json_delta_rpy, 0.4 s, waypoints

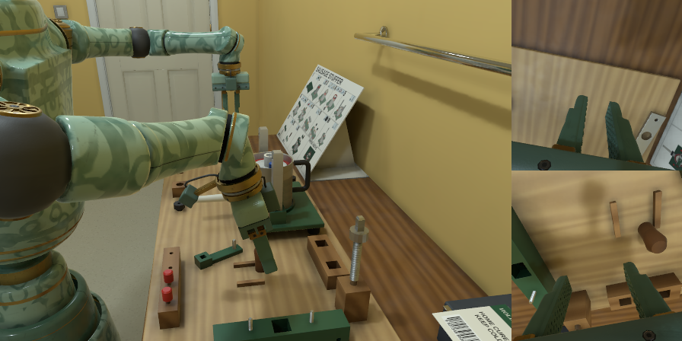R 509 -282 104, 28 0 -96, 0 100 0, 58. L 524 399 159, 1 0 -100, 100 -3 1, 22. Base. Camera 412 -822 485, 14 91 -39, 99 -15 -1

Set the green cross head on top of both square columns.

{"right": {"position": {"x": 4.4, "y": -101.9, "z": -4.9}, "rotation": {"roll": -0.1, "pitch": 15.5, "yaw": -0.3}}, "left": {"position": {"x": 0.2, "y": 0.2, "z": -0.1}}, "base": {"forward": -0.1, "left": 0.0, "turn_left": 0.0}}
